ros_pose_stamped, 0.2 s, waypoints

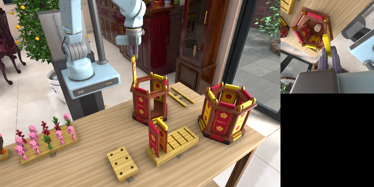R 461 189 325, 5 -4 -100, -61 -79 0, 10. Camera 1103 -141 615, -72 39 -57, 50 87 -4
pose: {position: {x: 0.4606, y: 0.1894, z: 0.3246}, orientation: {x: 0.947, y: -0.321, z: 0.031, w: 0.012}}
gripper: {position: 0.0096}

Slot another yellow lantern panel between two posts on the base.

pose: {position: {x: 0.4602, y: 0.1893, z: 0.2852}, orientation: {x: 0.947, y: -0.321, z: 0.031, w: 0.012}}
gripper: {position: 0.0000}
